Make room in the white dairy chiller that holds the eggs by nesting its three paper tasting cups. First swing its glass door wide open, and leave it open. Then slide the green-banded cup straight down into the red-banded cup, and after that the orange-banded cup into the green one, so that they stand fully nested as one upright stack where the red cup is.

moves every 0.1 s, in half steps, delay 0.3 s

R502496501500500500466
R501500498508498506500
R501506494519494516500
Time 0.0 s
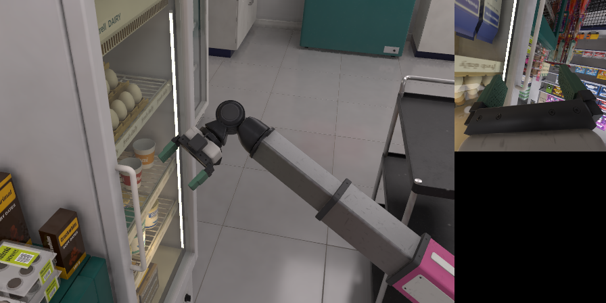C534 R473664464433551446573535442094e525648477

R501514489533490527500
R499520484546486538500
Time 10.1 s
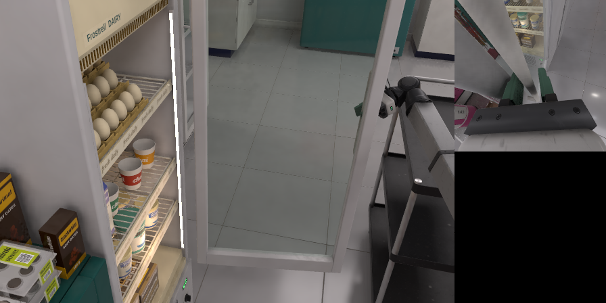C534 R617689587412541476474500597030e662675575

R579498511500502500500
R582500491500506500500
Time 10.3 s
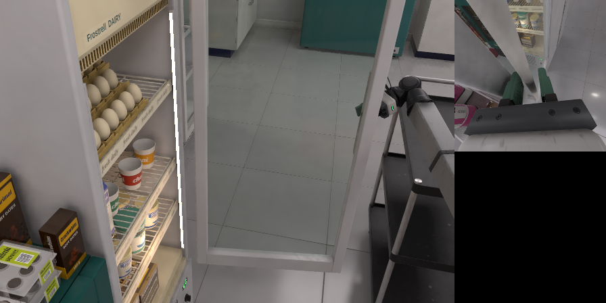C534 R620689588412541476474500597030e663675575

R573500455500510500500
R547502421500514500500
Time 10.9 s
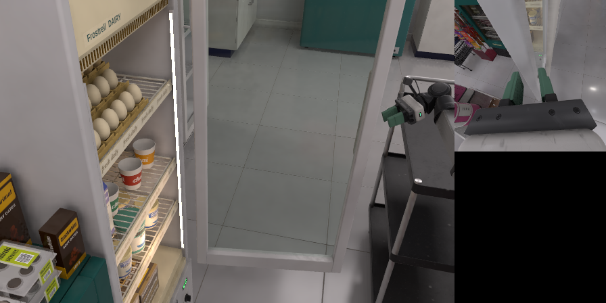C534 R639690577410541484483500598030e683675564

R429510403500514500540
R409510423501512503540
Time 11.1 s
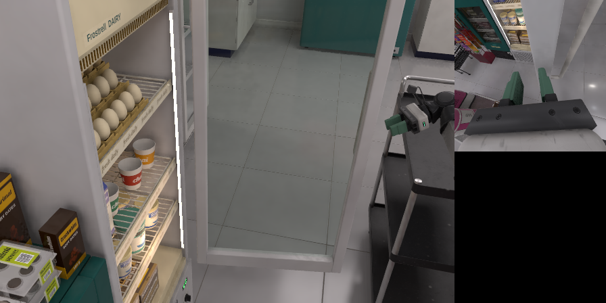C534 R637690564409541490489500599030e682677549

R394510444501510503540
R386510456499508502522
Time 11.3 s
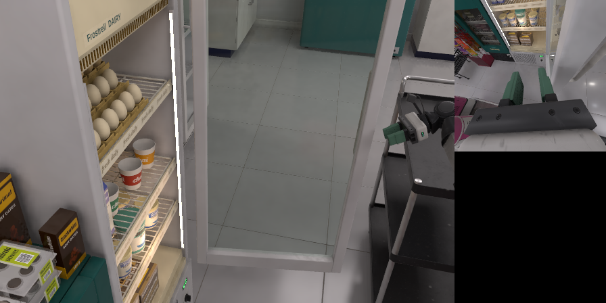C534 R631692553409541495494500600030e678678535

R381510460499508502500
R381508462499508502500
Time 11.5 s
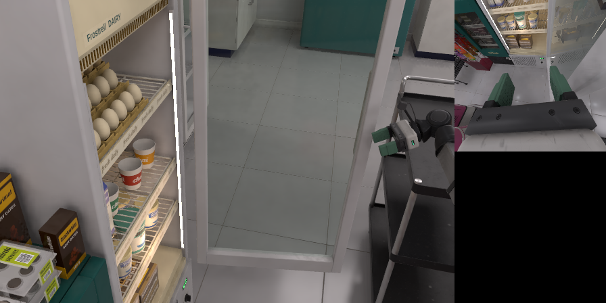C534 R620693545408540499498500600074e669680524

R382508463499508502500
R382510463501510503500
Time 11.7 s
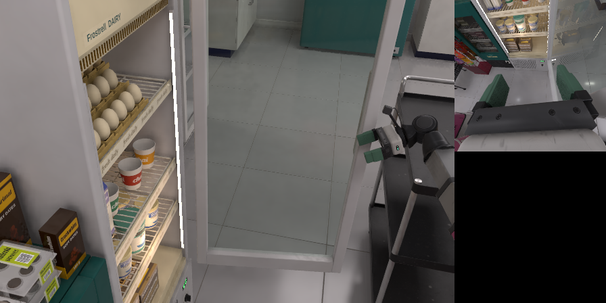C534 R607695540408540501502500600088e659682517

R383510461502510501500
R383508461500508500500
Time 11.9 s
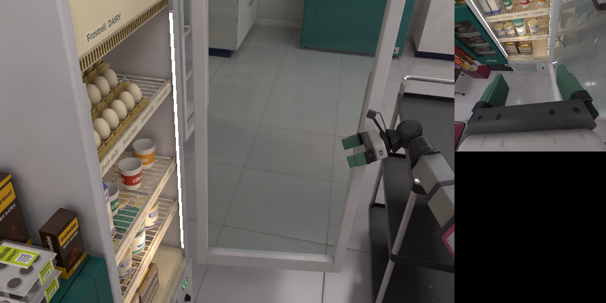C534 R593696536408540504505500600088e647683512

R382508463499508502500
R381510462501508503500
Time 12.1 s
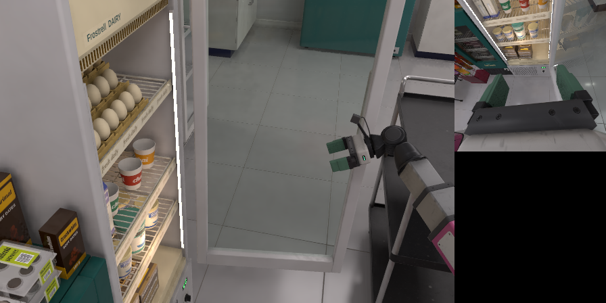C534 R580697532408539508509500600088e636685507

R381510462501508503500
R382510463499508502500
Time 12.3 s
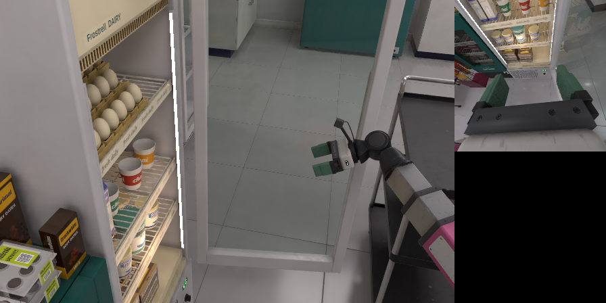C534 R567699528409539511512500599088e625686502

R382510463499508502500
R381508462501508503500
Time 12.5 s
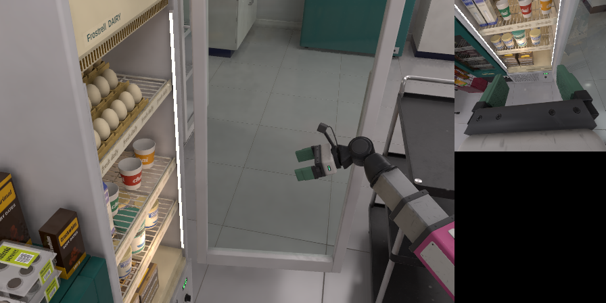C534 R554700523409538514515499599088e614687497

R381508462501508503500
R381510462499508502500
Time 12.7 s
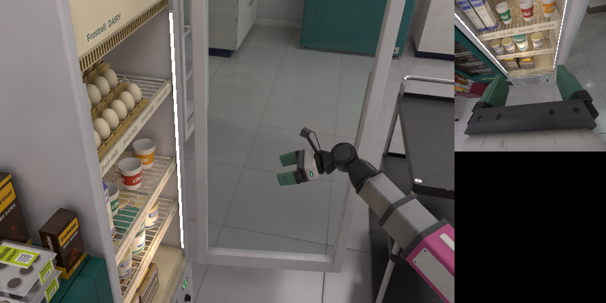C534 R541701519409538517518500598088e602689492

R381510462500510500500
R381510462502510501500
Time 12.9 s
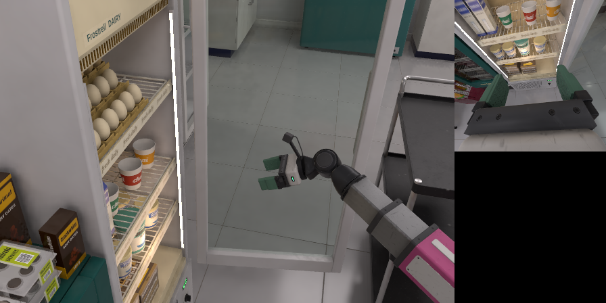C534 R528703515409537520521500598088e591690488

R382508463501508503500
R382510463499508502500
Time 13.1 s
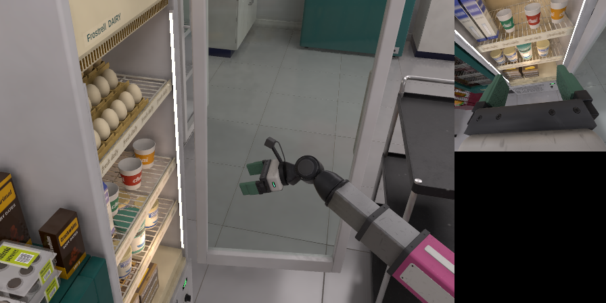C534 R515704511410536523525500597088e579691483

R381510462499508502500
R380508464499508502500
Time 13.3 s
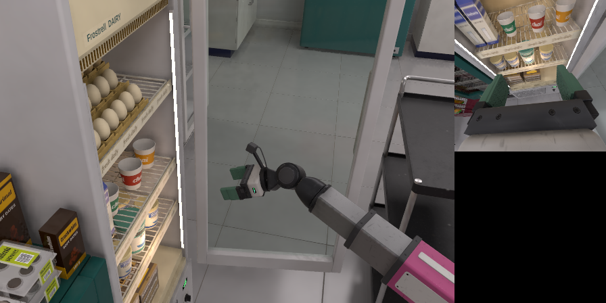C534 R502706507411536527528499596088e567692478

R381508465500508500500
R380510473502506501500
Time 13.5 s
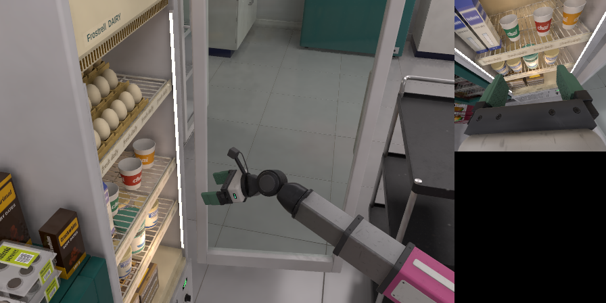C534 R492707504411536529531500595088e555694474

R378512486501506503500
R380510500
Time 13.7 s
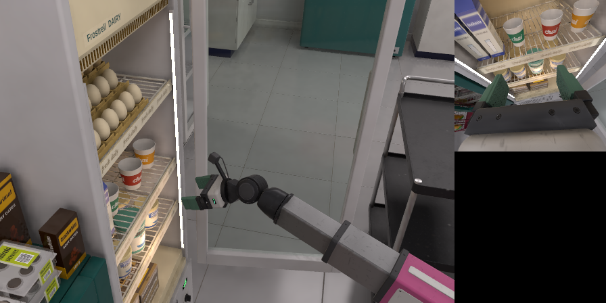C534 R475708499412535532535500594088e542695470

R389510513500502500500
R408510520500502500500
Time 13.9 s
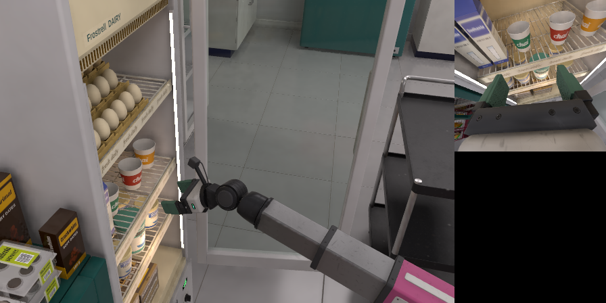C534 R462710496413535535537499593088e529696466

R432506521
R459502516
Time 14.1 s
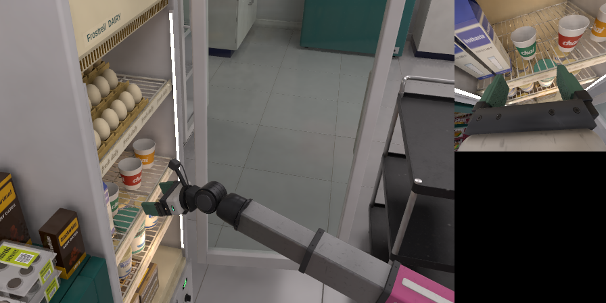C534 R448711497413534536538500592088e516697466

R482498509
hold
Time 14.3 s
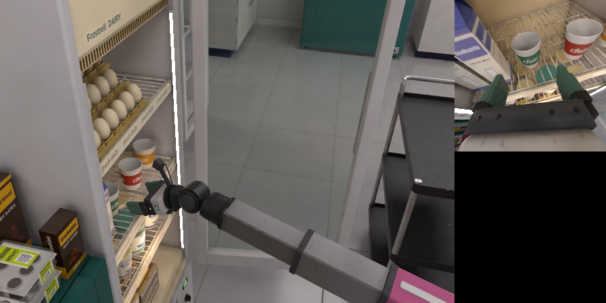C534 R441713499414534537539499592088e505698468

hold
hold
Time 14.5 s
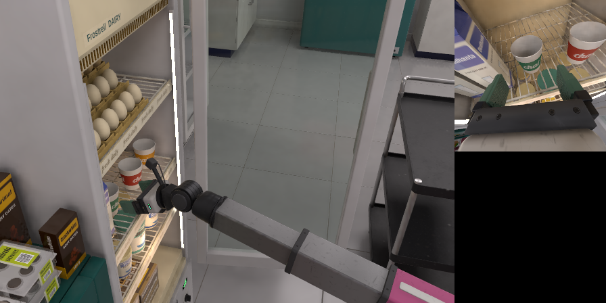C534 R435713500414534537539500592088e500699470

hold
R482498509
R461500517
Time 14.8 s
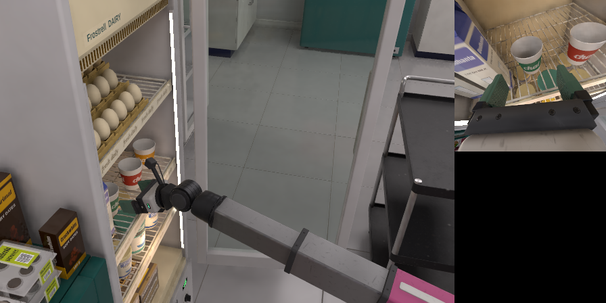C534 R435713501413534537539500592088e499699471

R447500523
R442500523
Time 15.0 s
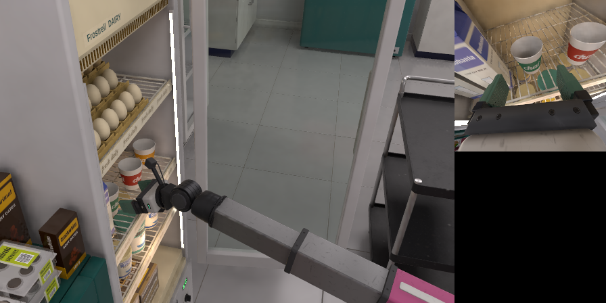C534 R435713501413534537539500592088e499699471

R439500524
R441500525
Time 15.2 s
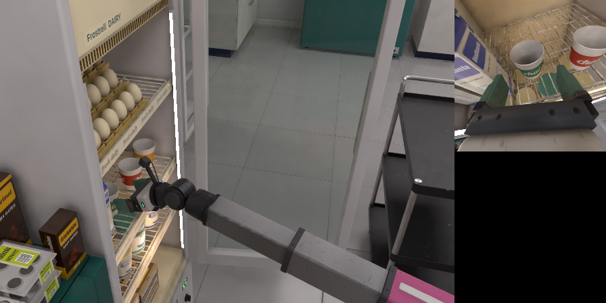C534 R429714503414534537539500592088e495699472

R449500522
R458498518
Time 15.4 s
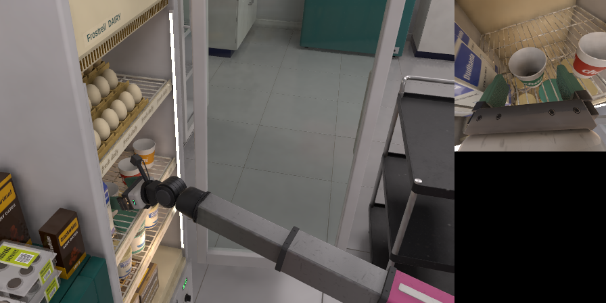C534 R424714505414534537539500592088e488699475

R475496510
R491496505
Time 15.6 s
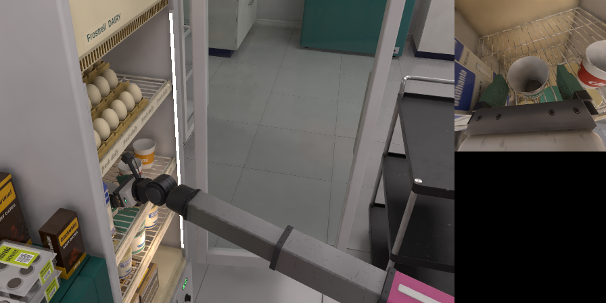C534 R416715509414534537539500592088e482700478

hold
hold
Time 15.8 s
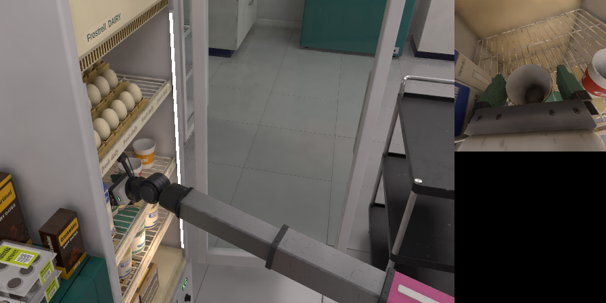C534 R412715510414534537539500592088e477700480

hold
R521496493500496500500
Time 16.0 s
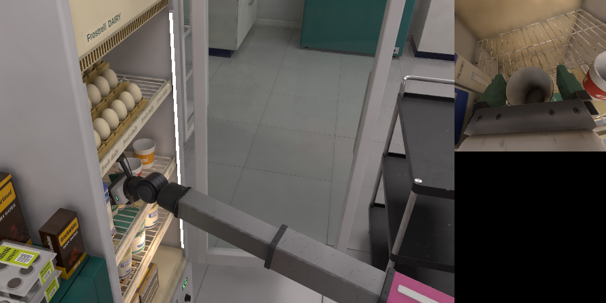C534 R411715510414534537539500592088e475700481

R538496485500492500500
R542496482499490502500
R531496486499492502500
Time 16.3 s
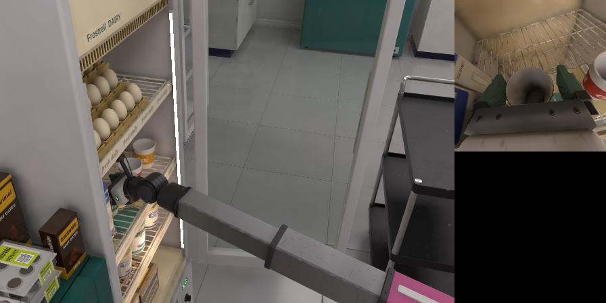C534 R411715510413534536539500592088e475700481

R506496496500494500500
R481496507
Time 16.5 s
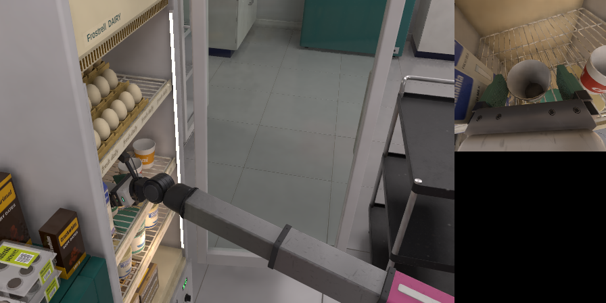C534 R415715509413534534536500593088e480700480

R464498514
R462498515
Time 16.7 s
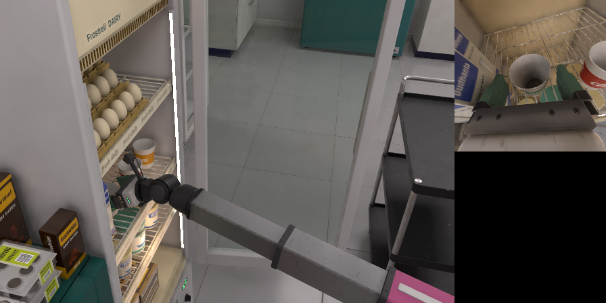C534 R418715507411534531533500594088e484700479

R475496510
R492496503
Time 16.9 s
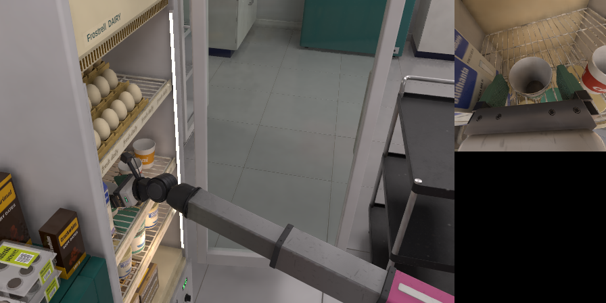C534 R416715508411534530532500595088e482700481

R500496500
hold
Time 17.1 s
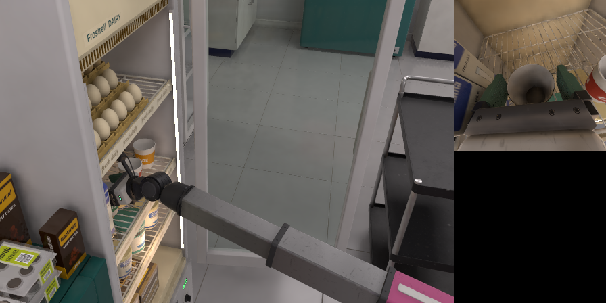C534 R411715510411534530532500595088e477700482

hold
hold
R502496501500500500482
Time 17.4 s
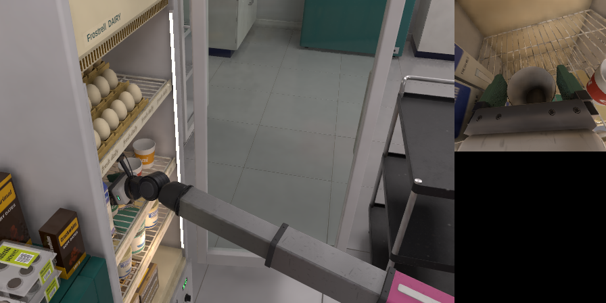C534 R410715510411534530532500595088e476700483

hold
hold
hold
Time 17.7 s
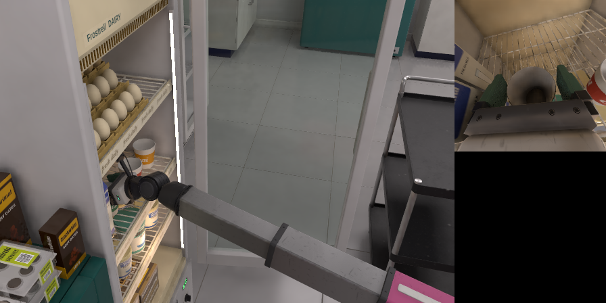C534 R410715510411534530532500595088e476700483

R504486502500504500500
R505468507500510500500
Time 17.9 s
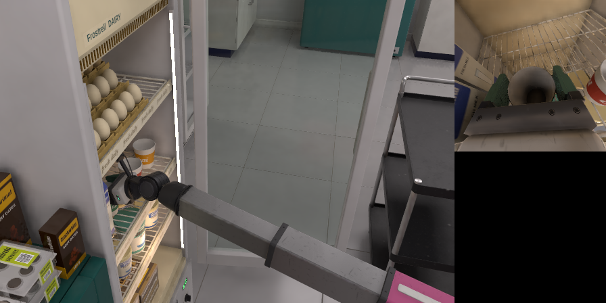C534 R410715510411534530532500595074e476700483

R506446514500516500500
R508428524500522500500
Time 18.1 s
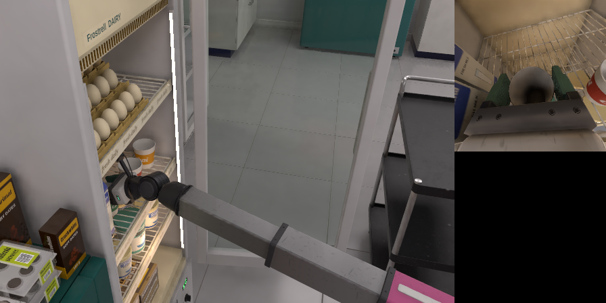C534 R410715510411534531532500595072e476700483

R514420536499524502500
R520422550499522502500
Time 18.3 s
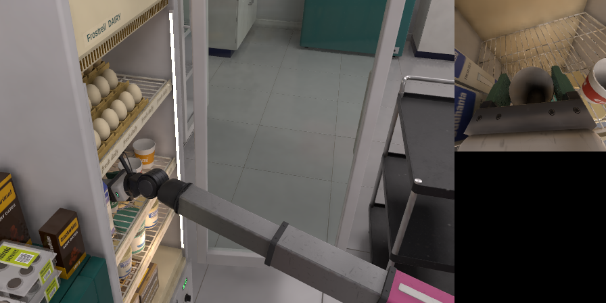C534 R410712510412534533535500594071e476697482

R524436565500518500500
R527460577500512500500
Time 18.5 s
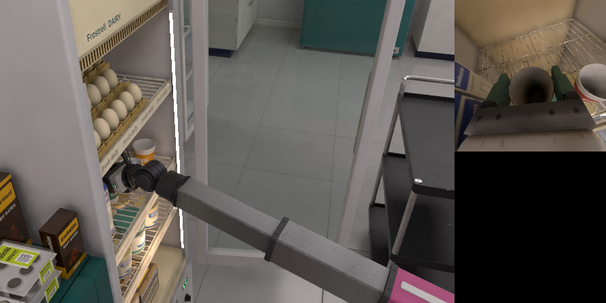C534 R411703514416534542545500589071e475691481

R530480585
R531490584
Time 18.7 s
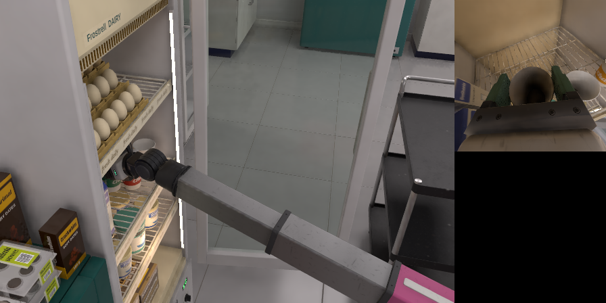C534 R413697518419534547550500587071e475684483

R527494573
R521496557
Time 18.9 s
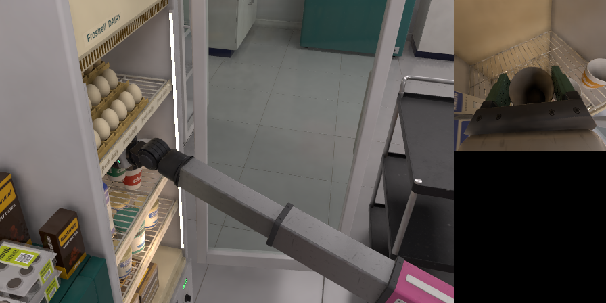C534 R417692529421534551555500584071e476679489

R514498536
R507498517
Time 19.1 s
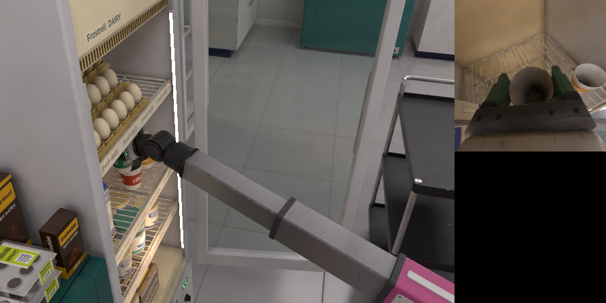C534 R420692537421534551555500584071e479679497

R504496506
hold
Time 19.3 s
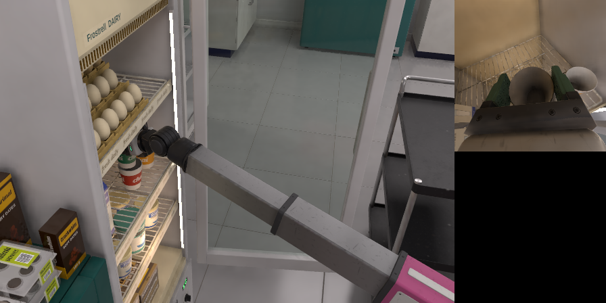C534 R422692543421534551555500584071e481679503

hold
hold
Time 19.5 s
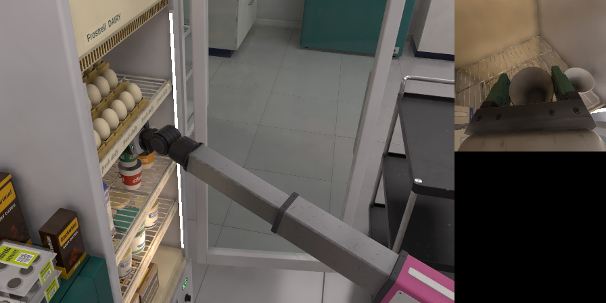C534 R422692544421534551555500584071e481679505

R503496499
hold
R503496499
hold
R503496499
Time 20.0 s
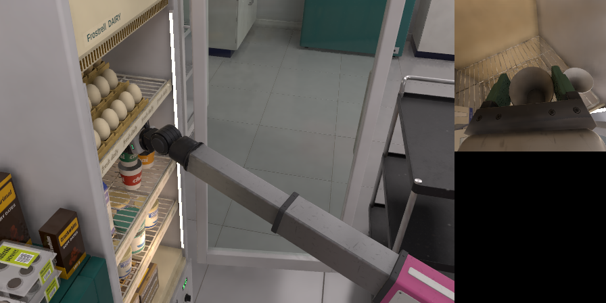C534 R422692544421534551555500584071e481679505

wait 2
R502514501
R502534501
R502542501
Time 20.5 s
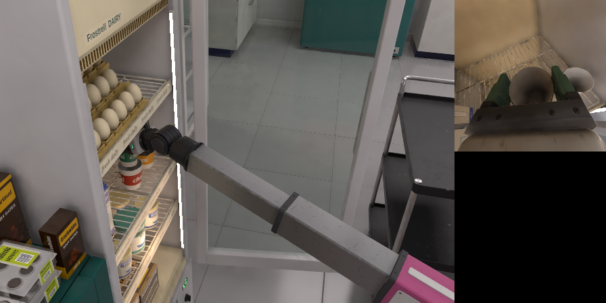C534 R422692544421534551555500584071e481679505

R503542499
R503536499
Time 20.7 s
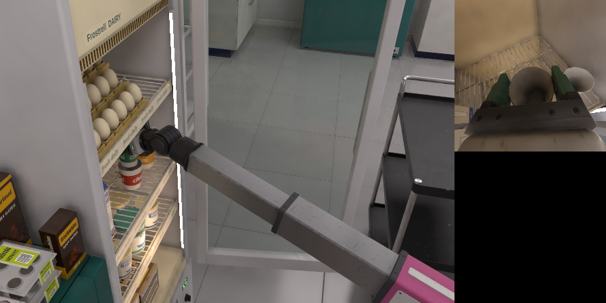C534 R422692544421534551555500584071e481680505

R502532501
R502530501
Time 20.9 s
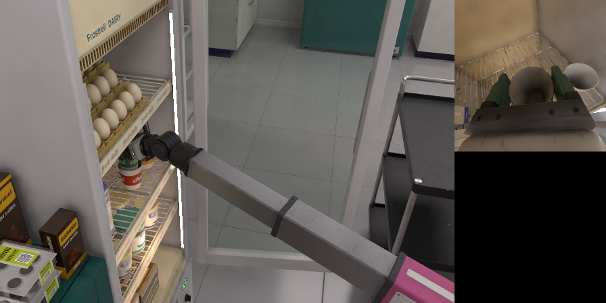C534 R422698544421534551555500584071e481685505

R502528501
R502516501
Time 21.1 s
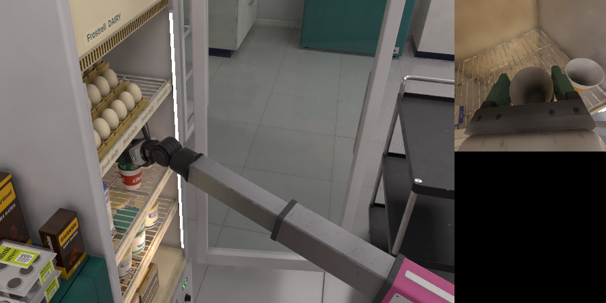C534 R422703544421534551555500584071e482689504

R502504501
hold
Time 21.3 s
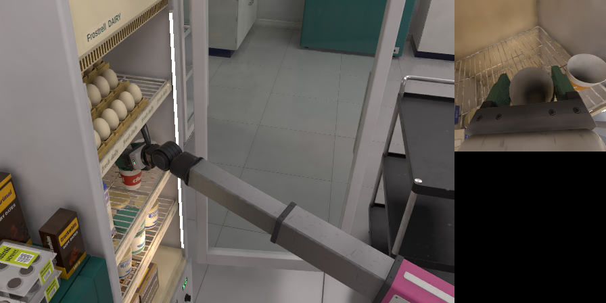C534 R422707544421534551555500584071e482692504

hold
hold
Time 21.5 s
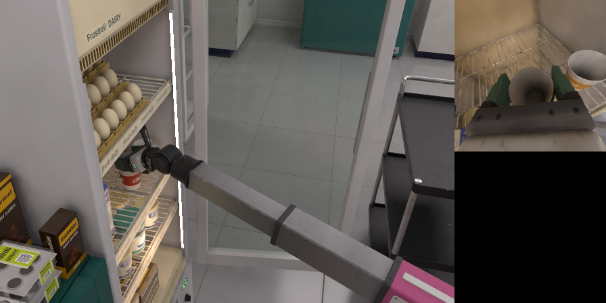C534 R422709544421534551555500584071e482694505

R503500499500500500517
hold
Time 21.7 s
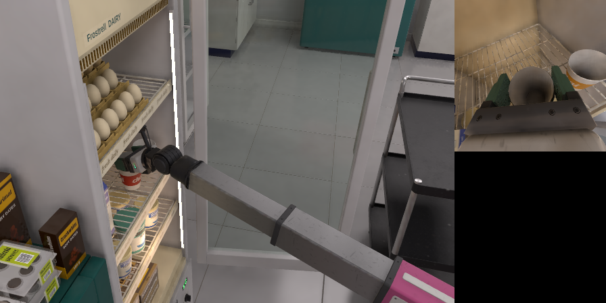C534 R422709544421534551555500584071e482695505

R502498501
hold
hold
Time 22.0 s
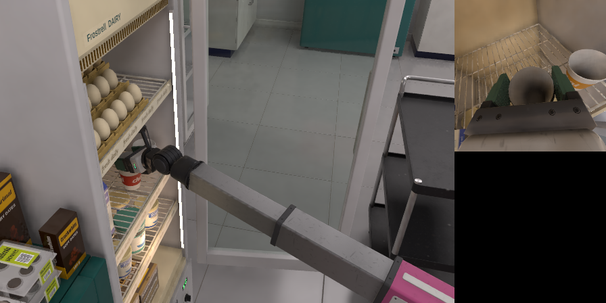C534 R422709544421534551555500584072e482695504

hold
R512496494
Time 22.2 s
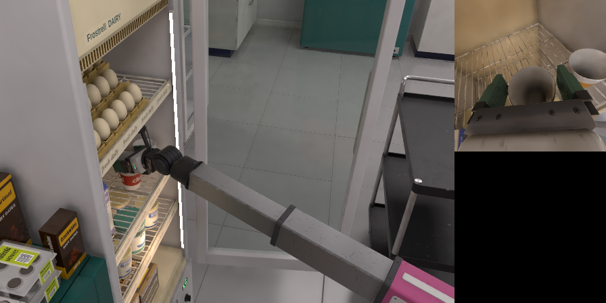C534 R422709544421534551555500584088e482695504

R528496484
R547494472
R565494462
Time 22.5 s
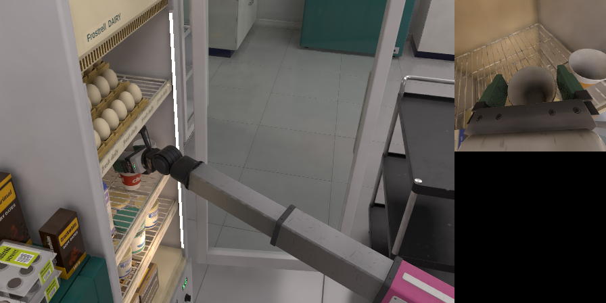C534 R422709544421534551555500584088e482695504

R577498473500502500500
R583502498500504500500
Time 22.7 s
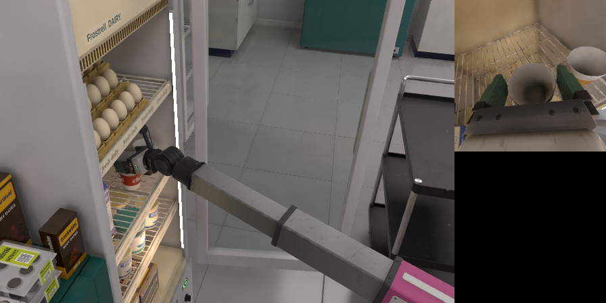C534 R425709542421534551555500584088e484695503

R576508530500506500500
R564512560500508500500
